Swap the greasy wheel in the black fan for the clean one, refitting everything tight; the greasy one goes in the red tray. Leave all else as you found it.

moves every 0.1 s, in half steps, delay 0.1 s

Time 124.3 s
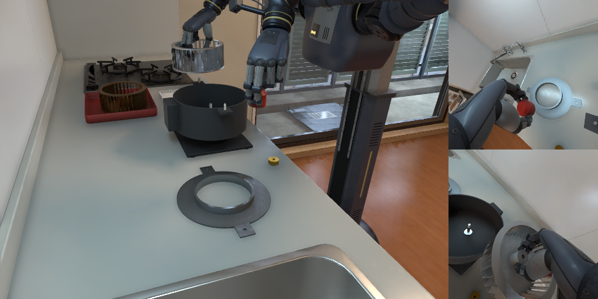C528 R480559517500600501413500451023t515528624i523566625m506565625r490543556l478542551e494497609 L516558424500600500537500593029t515476624i524431625m506432626r490457556l478458551e595499407

R528500400e494496395
R528502400e501500397
R527500404e507500402
R524500413e512502412
R519500430e512506429
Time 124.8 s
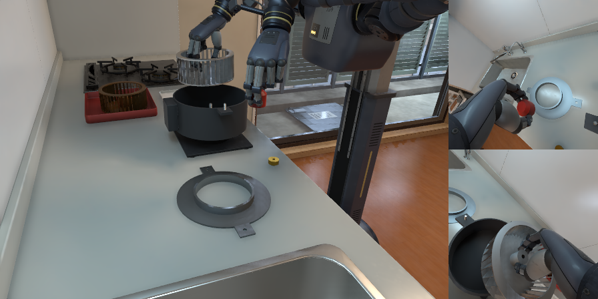C528 R487560490500600501413501451023t515528624i523566625m506565625r490543556l478542551e493497581 L516558424500600500537500593029t515476624i524431625m506432626r490457556l478458551e595499407

R514500450e511504450
R508496474
Rt501520493i499487496
hold
hold
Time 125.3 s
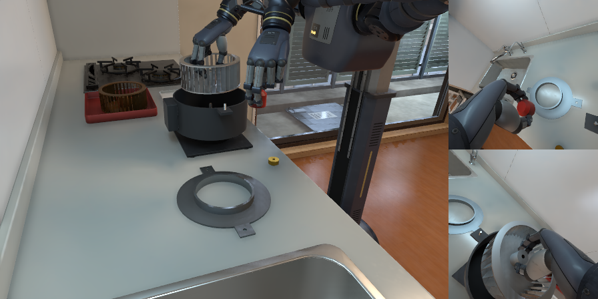C528 R490560478500600501413500451023t515528624i524566625m506565625r490543556l478542551e495497569 L517558424500600500537500593029t515476624i524431625m506432626r490457556l478458551e595499407

R501520501500500503500
R501542501
R503552503502500504500
R503544503
R503532503500500503500
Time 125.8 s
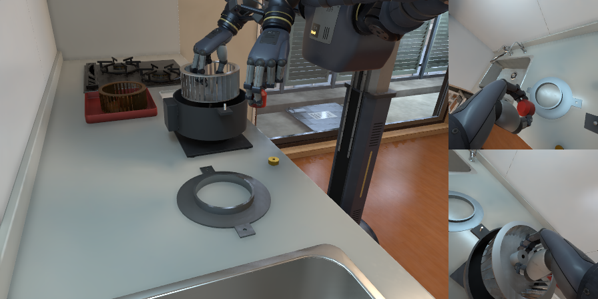C528 R490568479498600501413499452022t515528624i525566625m506565625r490543556l478542551e494501568 L516558424500600500537500593029t515476624i524431625m506432626r490457556l478458551e595499407

R501522501
R501516501
R500512500
hold
hold
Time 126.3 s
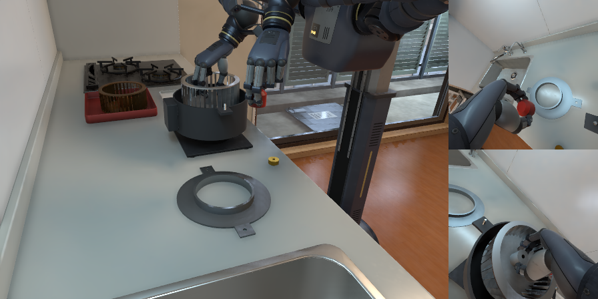C528 R490575479497600501413498452022t515528624i525566625m506565625r490543556l478542551e494504567 L516558424500600500537500593029t515476624i524431625m506432626r490457556l478458551e595499407

R501496501
hold
R501498501
R501502501
R503506500
R501508501
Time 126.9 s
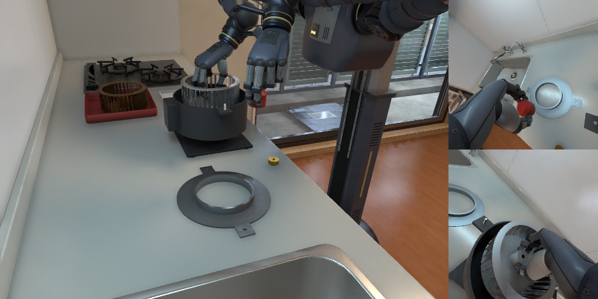C528 R490575479497600501413498452022t515528624i525566625m506565625r490543556l478542551e494504567 L516558424500600500537500593029t515476624i524431625m506432626r490457556l478458551e595499407

R499508501
R499508501
R500506500
hold
R501498501
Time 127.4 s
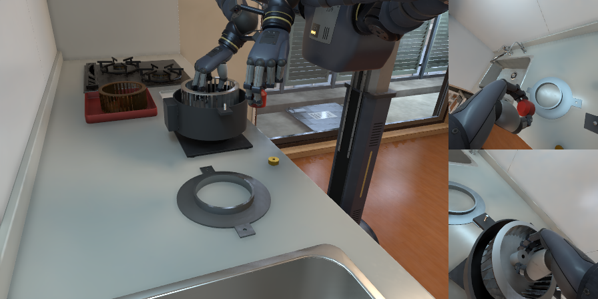C528 R490578479497600501413498451022t515528624i525566625m506565625r490543556l478542551e493506566 L516558424500600500537500593029t515476624i524431625m506432626r490457556l478458551e595499407

hold
hold
R501514501
R500530500t503520494i497487496
R500536500
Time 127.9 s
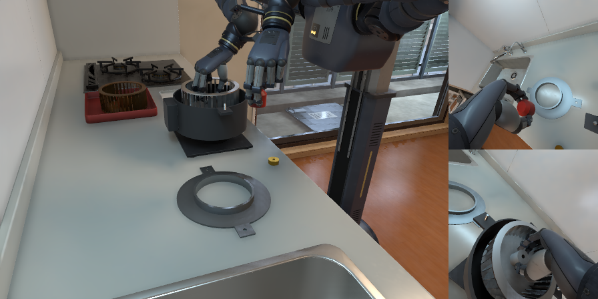C528 R490580479497600501413498452022t515528624i525566625m506565625r490543556l478542551e493507566 L517558424500600500537500593029t515476624i524431625m506432626r490457556l478458551e595499407

R500528500
R501522501
R501514501 Lt503478494i498512497m500511496
R501506501
hold
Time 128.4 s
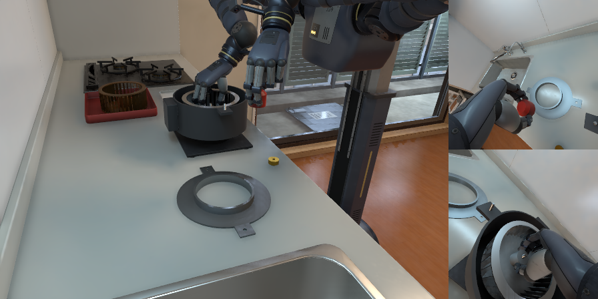C528 R490587479497600501413498452023t516528624i523566625m506565625r490543556l478542551e493511564 L516558424500600500537500593029t515476624i523431625m506432626r490457556l478458551e595499407

hold
R500504500t501516496i499490497m501493497
Rt500505499i499497499m500498499
R501502501501502501500t500499500i500501500m500501500
R501500501t500498500i500502500m499502500
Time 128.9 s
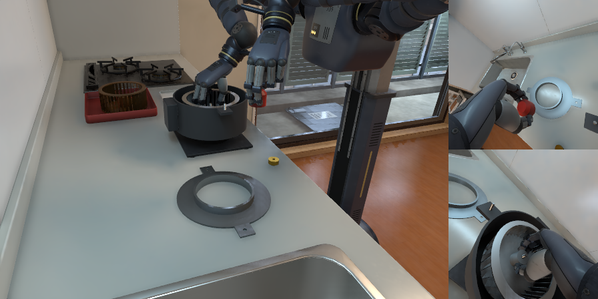C528 R490588479496600501412497452025t516526624i523567625m506565625r490543556l478542551e493511564 L517558425500600500537500593029t516476624i523431625m506433625r490457556l478458551e595499407

R500484500t500497500i500503500m500503500 Lt500478494i499512497m501510496
R500464500t500496500i500504500m500504500
R500452500t500491500i500509500m500510500r500500503l500498504
R501450501m500509500r500499504l500499503
R500434503m501506500r500498507l501498506
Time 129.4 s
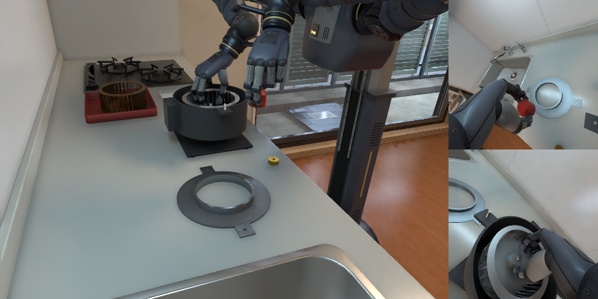C528 R490579479496600501412497452043t516518624i524576625m505575625r490542559l478540554e494506565 L517558424500600500537500593029t515477624i524432625m507432625r490457556l478458551e595499407

R500420508r500499504l501499504
R504422534499500499500r500501503l501499504
R508438565t499500500r500500502 L499498504500498500500
R508462590500498497500r500500502l500500502 L488500524500490500500
R507484603 L476500549500478500500
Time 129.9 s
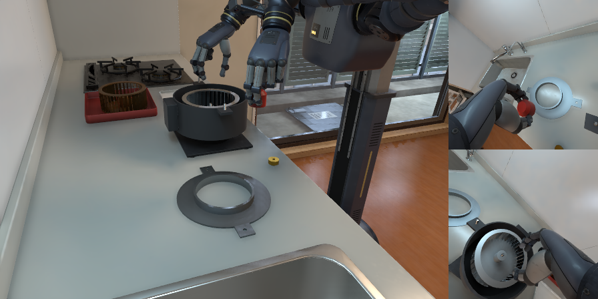C528 R491562488496600501412497452046t515516624i524577625m506577625r490541564l479539559e494497574 L516558425500600500535500594029t515477624i524432625m507432625r490457556l478458551e594499407

R509494607500498497500r500499501 L464502570500468500500
R509496607500496497500r500499501 L457502583500462500500
R510498606e510496609 L456504590500460500500t502477494i498511497e383470566
R510496606500498497500e517498610 L456504590500460500500e389478574
R510496606500498497500e525506614 L457502589500460500500e398488577
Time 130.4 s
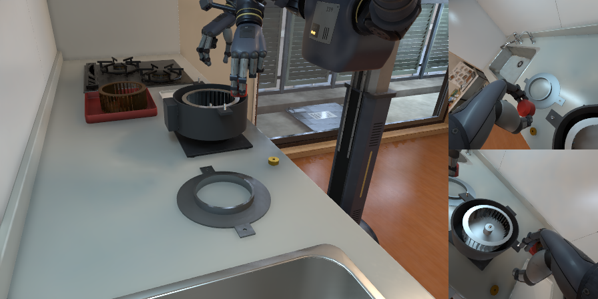C528 R494561516498600500413498450046t515516624i524577625m507577625r490540566l478539560e493495602 L506559445500600500505500600029t515477624i524432625m507432625r490457556l478458551e570491418

R510496603 L457504589500460500500e408486583
R510496589501498499500 L456508588500458500500e418480596
R508496571501498499500 L457514583500458500500e427482604
R504498539 L460528578501458501500e433504594
R502500513 L465540569501460501500
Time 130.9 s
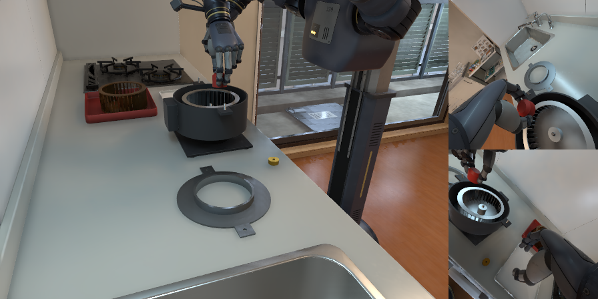C528 R496560540500600499414499449046t515516624i524577625m506577625r490540566l478539560e502498630 L495562468500600499467501594029t515477624i524432625m507432625r490457556l478458551e545487442

L473544552501468501500
R498500496 L481538535500478500500
L492520517500488500500
hold
hold
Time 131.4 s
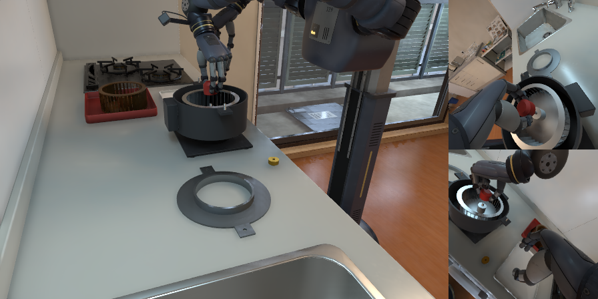C528 R496560540500600500414500448046t515516624i524577625m507577625r490540566l478539560e503499632 L490570479500600500446501584029t515476624i524432625m507432625r490457556l478458551e534495456

hold
Lt503477493
hold
L500510500
L499526501
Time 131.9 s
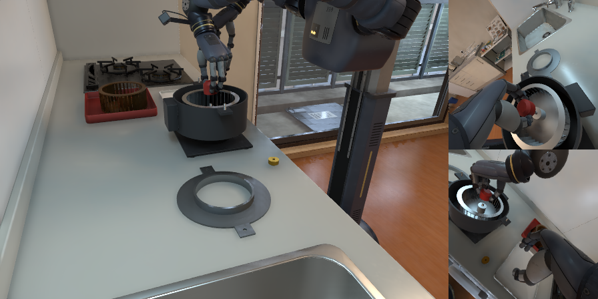C528 R496560540500600500414500448046t515516624i524577625m507577625r490540566l478539560e503499632 L490571479500600500447500585029t516476624i524432625m507432625r490457556l478458551e534495456

L499534501
L500532500
L500524500
L500518500
L500510500
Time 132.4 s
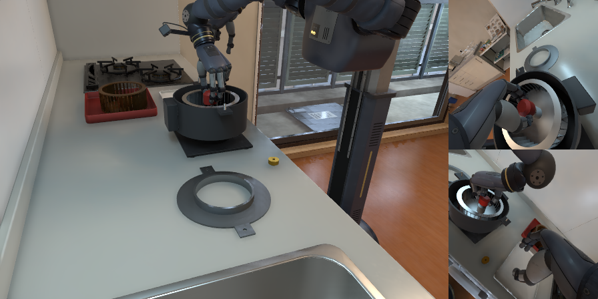C528 R496560540500600500414500448046t515516624i524577625m507577625r490540566l478539560e503499632 L489578479500600500447500585029t516476624i524432625m507432625r490457556l478458551e533499456

hold
hold
hold
L500502500
L499502499
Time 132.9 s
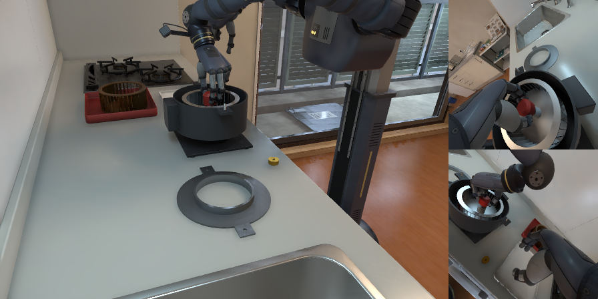C528 R496560540500600500414500448046t515516624i524577625m507577625r490540566l478539560e503499632 L489578479500600500447500585029t516476624i524432625m507433625r490457556l478458551e533500456

L500502497m499509497
L503502497
hold
L503502500
L504502501
